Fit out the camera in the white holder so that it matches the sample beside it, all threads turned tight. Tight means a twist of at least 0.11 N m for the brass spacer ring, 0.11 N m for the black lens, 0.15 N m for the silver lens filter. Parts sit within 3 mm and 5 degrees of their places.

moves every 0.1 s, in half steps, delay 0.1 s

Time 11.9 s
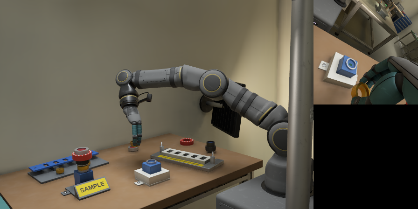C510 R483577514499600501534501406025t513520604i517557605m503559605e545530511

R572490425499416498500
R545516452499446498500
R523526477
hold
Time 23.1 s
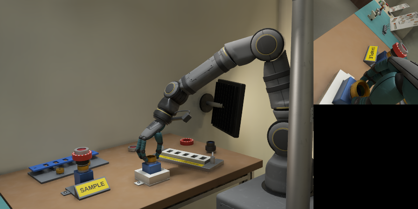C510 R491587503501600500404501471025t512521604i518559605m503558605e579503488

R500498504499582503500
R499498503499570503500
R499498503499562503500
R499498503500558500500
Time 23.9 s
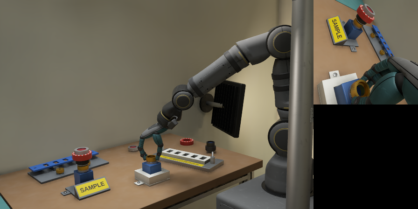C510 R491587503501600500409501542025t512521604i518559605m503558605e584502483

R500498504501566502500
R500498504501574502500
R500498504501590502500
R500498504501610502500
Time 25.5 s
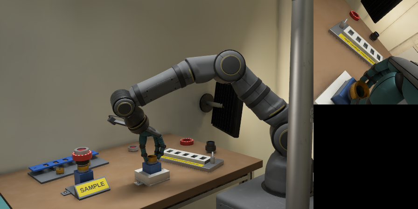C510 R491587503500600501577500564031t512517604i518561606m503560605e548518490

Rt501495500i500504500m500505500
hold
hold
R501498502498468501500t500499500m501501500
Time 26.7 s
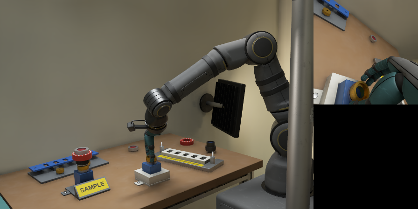C510 R491587503500600499467501594039t513513604i518565606m504565605e572505486

R503498501500372500500
R501498502501388502500
R499498503499404503500
R497496503500420504500
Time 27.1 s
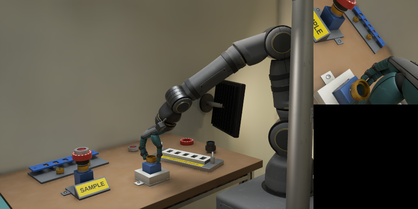C510 R492587503502600499416502555039t513513604i518565606m504565605e583502483

R498496505500430504500
R498496505501434502500
R500498504501436502500
R499498503501430502500
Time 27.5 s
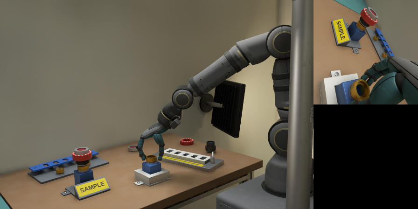C510 R492587503501600500402501520039t513513604i518565606m504565605e584502483

R498498501501420502500
R496498502499400503500
R496496502499384503500
R496496500497370503500
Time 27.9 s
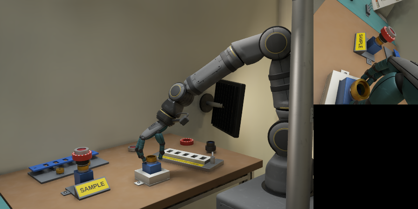C510 R491587503502600501404502471039t513513604i518565606m504565605e579503488

R498496501497362503500
R500498500498360501500
R503500501498358501500
R503500501500358500500
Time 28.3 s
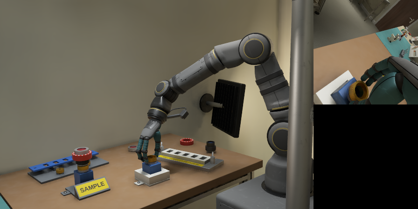C510 R491587503500600501450501413039t513513604i518565606m504565605e567508498

R503500503500360500500
R502500504499360498500
R502500504499360498500
R502500504499360498500
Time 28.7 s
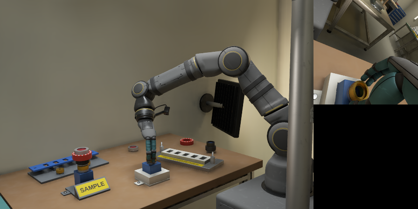C510 R491587503500600500526500403039t513513604i518565606m504565605e554519505

R503500501500362500500t500503500i500497500m500497500
R503500501502368499500t500505500i500494500m500495500
R503500501502380499500t500505500
R500498500501414497500t500505500i500494500m500495500
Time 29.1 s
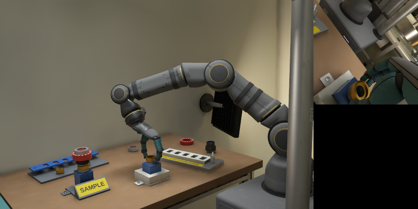C510 R491587503499600500584500446031t513517604i518560606m504561605e544527504

R500498500t500504500i500494500m500495500
Rt500499500i500499500m500495500
R501500502501500502500t500504499i500496499m500499499
R501500502501532502500t500513497i499491497m500497498
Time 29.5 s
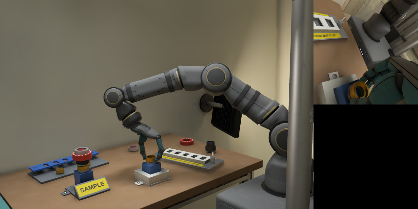C510 R491587503500600500593500464029t513517605i518559606m504558606e542528502

R501500502501568502500t501521495i499487496m500496498e516486511
R501498502500602500500t501521494i499486496m500494498
R500498500500624500500t502521494m500493498
R500498500500636500500
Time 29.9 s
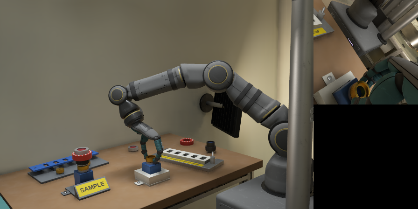C510 R491587503500600501568501427025t512520604i518558605m503558605e546525504

R501498502498642501500t503520494
R501498502498644501500
R499498503498644501500
R499498503498644501500
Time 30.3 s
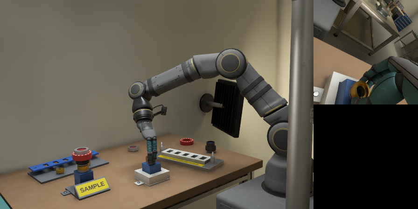C510 R491587503500600501496501400025t513520604i518558605m503558605e559515504

R500498504498642501500
R500498504500642500500
R501500506500642500500
R502500504500636500500
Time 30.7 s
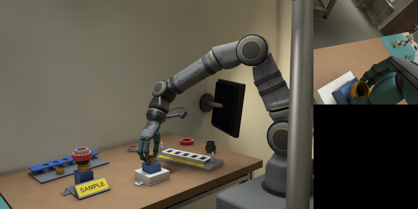C510 R491587503501600500427501432025t513520604i518558605m503558605e572506495

R502500505501626502500
R502500505501608502500
R502498505501592502500
R500498504499576503500
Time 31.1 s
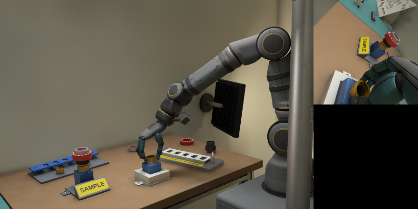C510 R491587503501600500401501489025t513520604i518558606m503558605e581503486

R499498503499566503500
R499498503501558502500
R499498503500556500500t500519494i499485495
R499498503500556500500
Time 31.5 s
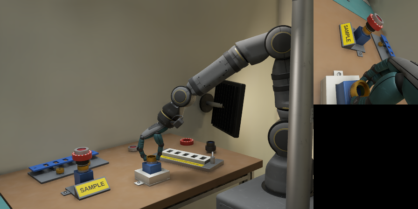C510 R491587503501600500403501523025t513520604i518558605m503558605e584502483

R500500504500556500500
R502498504501558502500
R502498504501560502500
R500498504501570502500
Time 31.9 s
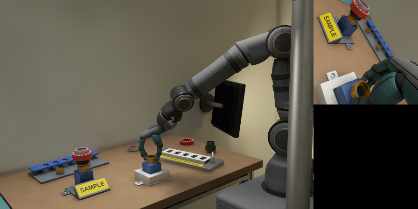C510 R491587503501600500415501552025t512520604i518558605m503558605e583502483

R500498504501580502500
R500498504501600502500
R502498504501618502500t503520494i499486496
R502498504501632502500
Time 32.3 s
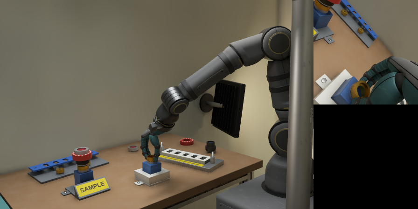C510 R491587503501600499450501587025t511520604i518557605m503558605e576504485

R501500502503638501500
R503500501502642499500
R503500501502642499500
R503500501502638499500
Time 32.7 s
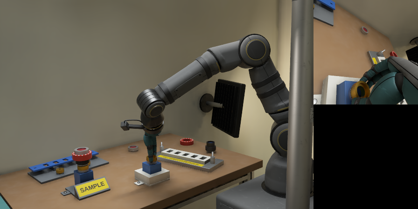C510 R491587503499600499524501597025t511520604i517557605m503558605e560510489

R504500500501626497500t503515496i500490497m500495498
R504498500501592497500t501505499i500496499m500498499
R503498501501556497500t500499500i500501500m500501500
R503498501500526500500t500499500m500502500
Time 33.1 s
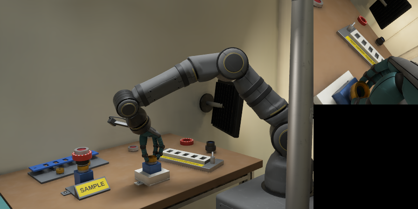C510 R491587503500600500573500568027t512518604i518558605m503558605e549518490

R501498502500510500500t500499500i499502500m500502500
Rt500499500i500503500m500503500
Rt500496500i500506500m500506500
Rt501496500
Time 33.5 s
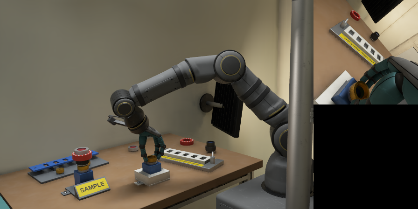C510 R491587503500600500576500565033t511516604i518562605m503562605e548518490

Rt501497500
Rt501499500
R503500501500482500500
R503500501500448500500
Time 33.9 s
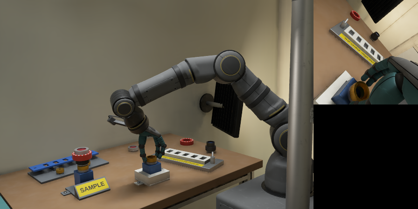C510 R491587503500600500576500565039t512513604i518565605m503565605e548518490

R501498502500410500500
R501498502500380500500
R501498502500364500500
R501498502500356500500
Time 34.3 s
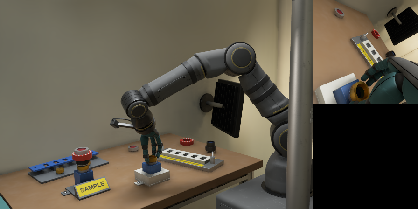C510 R491587503500600500528500596040t512513604i518565605m503565605e559511488

R503498501500352500500
R503498501500352500500
R503498501500356500500
R502498499500368500500
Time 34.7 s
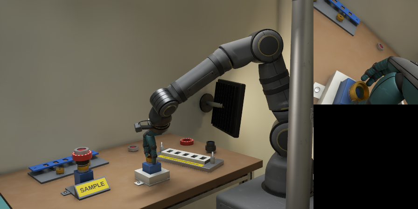C510 R491587503501600499450501586040t512513604i518565605m503565605e576504485

R501498502501384502500
R501498502499400503500
R498496505500416504500
R496494506500428504500
